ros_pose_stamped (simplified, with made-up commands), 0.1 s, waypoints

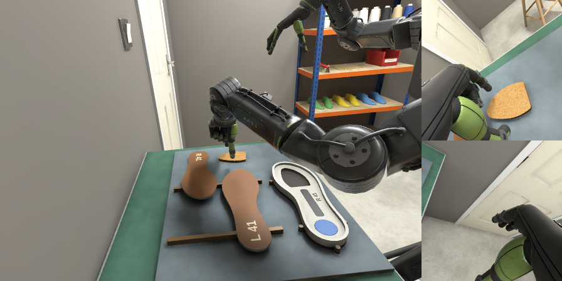R 424 -305 293, 0 0 -100, 100 0 0, 96, tips 15 -12 123, 21 106 124, 4 106 125, -13 107 122, -28 104 102. L 575 10 50, -1 1 -100, -38 92 1, 40, tips 18 -11 123, 14 -89 125, 7 -43 74, -10 -41 66, -22 -39 59. Base. Camera 416 656 394, 29 -86 -42, -96 -28 -8
right_pose: {position: {x: 0.4238, y: -0.3048, z: 0.2929}, orientation: {x: -0.707, y: -0.707, z: 0.000, w: 0.001}}
right_gripper: {position: 0.0960}
right_thumb: {thumb_x: 0.0150, thumb_y: -0.0120, thumb_z: 0.1231}
right_index: {index_x: 0.0211, index_y: 0.1056, index_z: 0.1242}
right_middle: {middle_x: 0.0040, middle_y: 0.1063, middle_z: 0.1253}
right_ring: {ring_x: -0.0125, ring_y: 0.1067, ring_z: 0.1216}
right_little: {little_x: -0.0281, little_y: 0.1043, little_z: 0.1022}
left_pose: {position: {x: 0.5753, y: 0.0102, z: 0.0503}, orientation: {x: 0.196, y: -0.981, z: -0.004, w: 0.002}}
left_gripper: {position: 0.0405}
left_thumb: {thumb_x: 0.0179, thumb_y: -0.0105, thumb_z: 0.1227}
left_index: {index_x: 0.0145, index_y: -0.0886, index_z: 0.1250}
left_middle: {middle_x: 0.0067, middle_y: -0.0434, middle_z: 0.0740}
left_ring: {ring_x: -0.0097, ring_y: -0.0407, ring_z: 0.0657}
left_little: {little_x: -0.0216, little_y: -0.0387, little_z: 0.0594}
base: {forward: 0.0000, left: 0.0000, turn_left: 0.000}

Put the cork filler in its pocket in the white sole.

right_pose: {position: {x: 0.4241, y: -0.3050, z: 0.2928}, orientation: {x: -0.707, y: -0.707, z: 0.000, w: 0.000}}
left_pose: {position: {x: 0.5750, y: 0.0103, z: 0.0507}, orientation: {x: 0.202, y: -0.979, z: -0.004, w: 0.001}}
left_gripper: {position: 0.0702}
left_thumb: {thumb_x: 0.0159, thumb_y: 0.0121, thumb_z: 0.1231}
left_index: {index_x: 0.0152, index_y: -0.1048, index_z: 0.1242}
left_middle: {middle_x: 0.0067, middle_y: -0.0434, middle_z: 0.0736}
left_ring: {ring_x: -0.0097, ring_y: -0.0407, ring_z: 0.0654}
left_little: {little_x: -0.0212, little_y: -0.0391, little_z: 0.0591}
base: {forward: -0.0005, left: 0.0007, turn_left: 0.000}
